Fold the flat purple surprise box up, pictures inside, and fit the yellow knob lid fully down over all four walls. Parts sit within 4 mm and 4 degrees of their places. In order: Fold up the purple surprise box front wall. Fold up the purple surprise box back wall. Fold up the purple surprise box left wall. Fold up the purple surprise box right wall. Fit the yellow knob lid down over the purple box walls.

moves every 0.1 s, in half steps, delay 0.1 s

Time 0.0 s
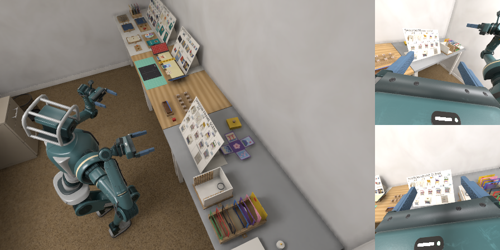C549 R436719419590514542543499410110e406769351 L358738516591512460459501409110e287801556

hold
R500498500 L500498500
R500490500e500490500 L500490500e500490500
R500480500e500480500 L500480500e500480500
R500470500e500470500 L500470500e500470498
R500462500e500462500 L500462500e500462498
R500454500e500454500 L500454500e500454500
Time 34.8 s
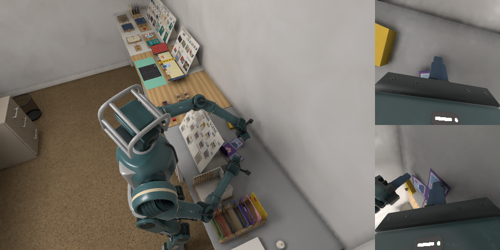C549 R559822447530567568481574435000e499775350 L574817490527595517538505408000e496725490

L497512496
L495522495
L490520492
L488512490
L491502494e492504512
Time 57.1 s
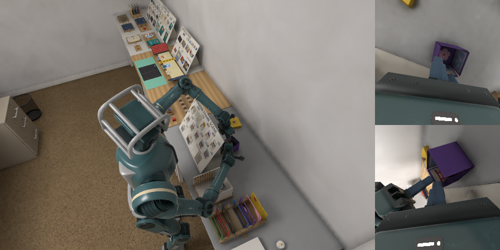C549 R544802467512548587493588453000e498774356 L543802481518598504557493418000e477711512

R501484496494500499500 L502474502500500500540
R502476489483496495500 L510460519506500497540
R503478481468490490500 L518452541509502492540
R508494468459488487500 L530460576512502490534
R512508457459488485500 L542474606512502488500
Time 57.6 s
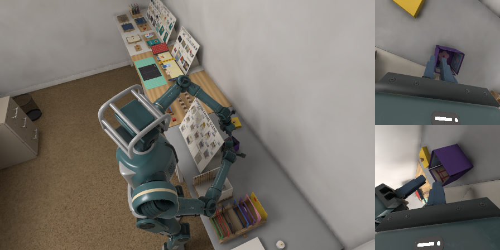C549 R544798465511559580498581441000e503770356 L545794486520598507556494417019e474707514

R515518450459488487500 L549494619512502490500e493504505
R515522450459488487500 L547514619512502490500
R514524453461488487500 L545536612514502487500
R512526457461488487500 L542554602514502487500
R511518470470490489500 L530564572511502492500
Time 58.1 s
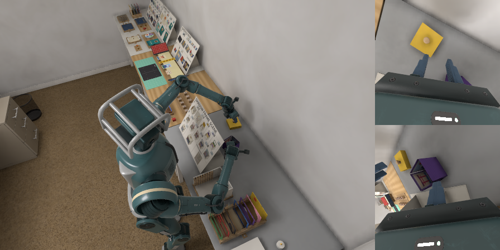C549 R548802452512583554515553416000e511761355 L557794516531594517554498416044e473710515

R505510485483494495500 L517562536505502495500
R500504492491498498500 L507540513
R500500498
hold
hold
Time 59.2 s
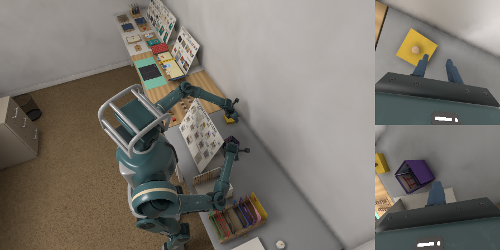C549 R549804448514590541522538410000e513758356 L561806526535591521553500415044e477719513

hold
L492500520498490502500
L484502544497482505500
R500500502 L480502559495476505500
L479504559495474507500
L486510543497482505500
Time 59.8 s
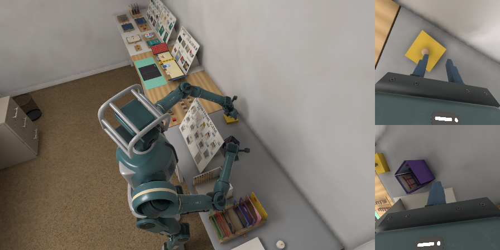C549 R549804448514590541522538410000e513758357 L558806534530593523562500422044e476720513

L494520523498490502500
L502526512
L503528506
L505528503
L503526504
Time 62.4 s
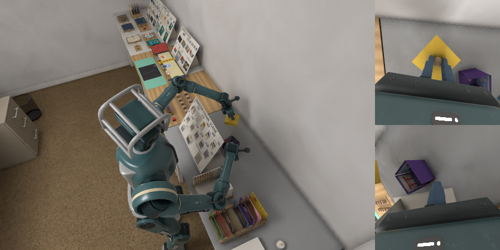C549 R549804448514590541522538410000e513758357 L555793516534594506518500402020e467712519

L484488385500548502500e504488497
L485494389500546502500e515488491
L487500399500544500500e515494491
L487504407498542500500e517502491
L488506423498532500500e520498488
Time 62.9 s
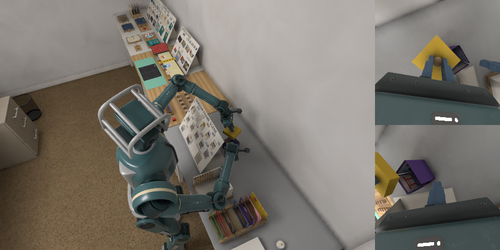C549 R549805448514590541522538410000e513758357 L551790486534594492475501403020e468710518

L491510441500518500500e518498488
L496508468500508500500
L498504490
L500502500
hold
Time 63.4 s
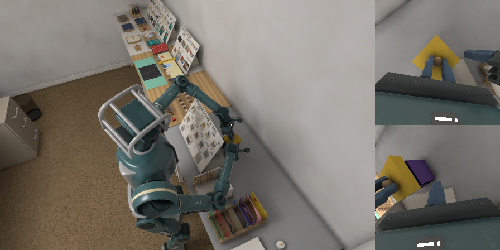C549 R549804448514590541522538410000e513758357 L549792473532594486460500409020e472710516

hold
hold
L502502498505500503500
L501504496507498505500
L503504493509498504500
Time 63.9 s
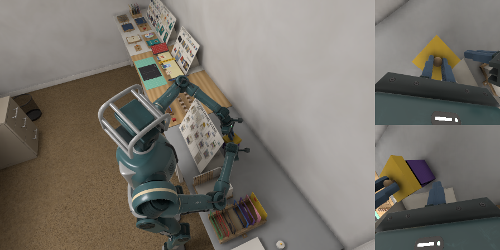C549 R549804448514590541522538410000e513758357 L549792473530595488460501409020e473710515

L501504496507500505500
L499506496505500505500
L500510498
L500510500
L500508502
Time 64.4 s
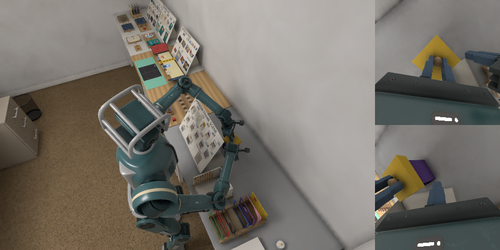C549 R549804448514590541522538410000e513758357 L549794472527596493460504408020e477709513

L498504502
L497500505
hold
L498500502500500498500
L498502502495500497500
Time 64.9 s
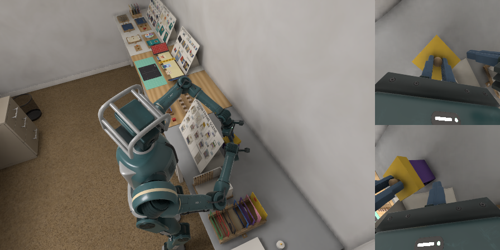C549 R549804448514590541522538410000e513758357 L549795473527596492460504408020e476710513

L498504502491500496500
L498508502491500494500
L500508500493500493500
L500504500495500495500
hold
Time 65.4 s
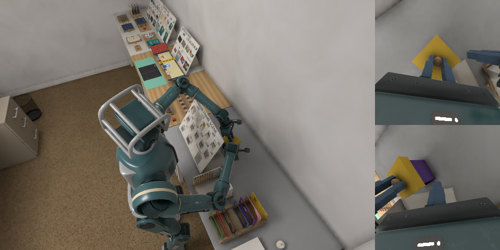C549 R549804448514590541522538410000e513758357 L549796473532594486460500408020e473712515

L500500500
hold
L500502500
L500510498
L500518498
L500520498
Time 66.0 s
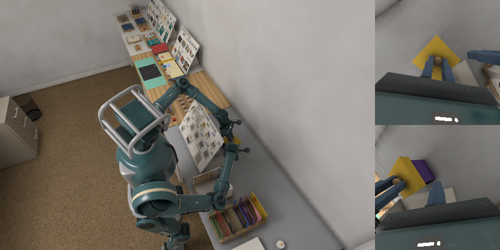C549 R549804448514590541522538410000e513758357 L549798473533593486460500408020e473712516

L500516500
L500510500
L500508500
hold
hold
L500502502
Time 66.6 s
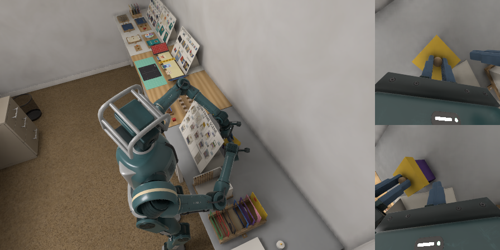C549 R549804448514590541522538410000e513758357 L549801473532593486460500408020e474714515

L498502502500500500524
hold
hold
hold
hold
hold
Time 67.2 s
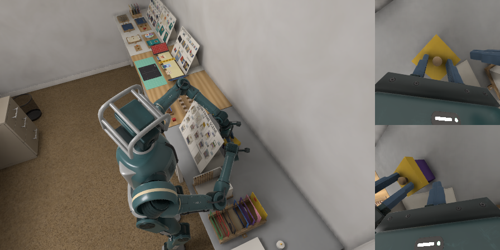C549 R549804448514590541522538410000e513758357 L548801473532593486460500408044e473714515

R500498498500500500530 L500496500
R497486494 L496476501
R496472491 L493452503
R496464489 L489430504
R496464489 L487420505e474466513
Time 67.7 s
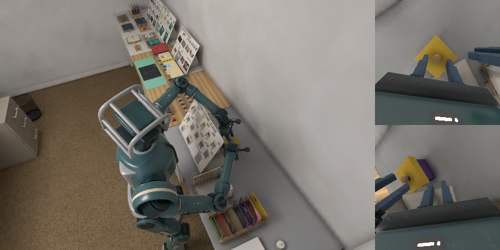C549 R549800447514590541522538410024e514758355 L547794474533593486460500408044e471712516

R496464489 L489426504e476466511
R496468489 L491442504
R499482494 L494470503
L498488502
R500500500
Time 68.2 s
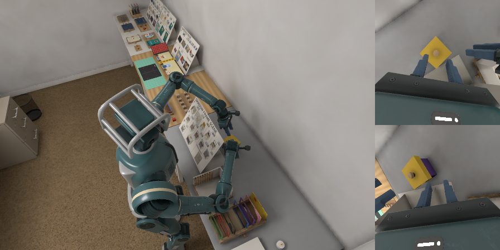C549 R548793444514590541522538410030e516755352 L545779475533593486460500408044e465705519

hold
hold
hold
hold
hold
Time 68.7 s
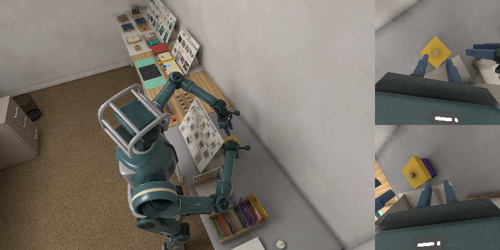C549 R548793444514590541522538410030e516755352 L545779475532593486460500408044e465705519

hold
hold
hold
hold
hold
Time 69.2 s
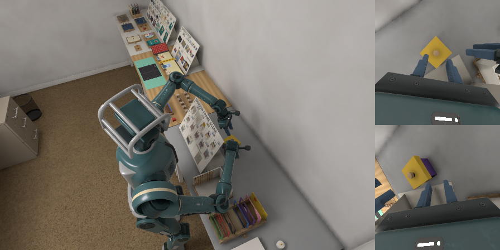C549 R548793444514590541522538410030e516755352 L545779475532593486460500408044e465705519

done
